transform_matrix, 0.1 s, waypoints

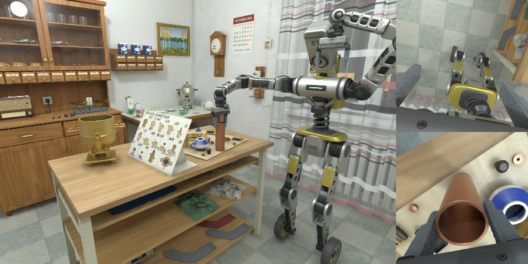R 523 -366 170, 0 0 -100, 99 -14 0, 60. L 307 148 528, 0 0 -100, 0 -100 0, 110. Base. Camera 1509 659 524, -60 -76 -27, -78 62 -1
right matrix: 0.141 0.990 0.003 0.523 0.990 -0.141 0.001 -0.366 0.001 0.002 -1.000 0.170; gripper: 0.060
left matrix: 1.000 0.000 -0.001 0.307 0.000 -1.000 0.001 0.148 -0.001 -0.001 -1.000 0.528; gripper: 0.110
base: 0.000 0.000 0.000

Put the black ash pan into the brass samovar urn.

right matrix: 0.130 0.991 0.001 0.523 0.991 -0.130 0.002 -0.366 0.002 0.001 -1.000 0.170; gripper: 0.076
left matrix: 1.000 0.000 -0.001 0.308 0.000 -1.000 0.001 0.149 -0.001 -0.001 -1.000 0.528
